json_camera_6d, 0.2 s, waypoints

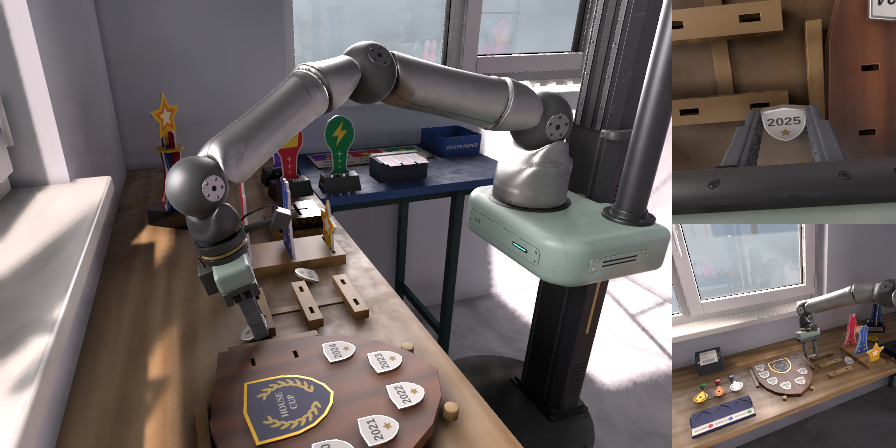R -117 143 709, 26 85 45, 30 37 -88, 39. Camera 444, -1 -92 -40
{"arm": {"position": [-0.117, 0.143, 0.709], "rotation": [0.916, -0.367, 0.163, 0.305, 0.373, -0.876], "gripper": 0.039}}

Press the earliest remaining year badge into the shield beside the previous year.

{"arm": {"position": [-0.118, 0.139, 0.706], "rotation": [0.917, -0.366, 0.159, 0.301, 0.373, -0.878], "gripper": 0.029}}
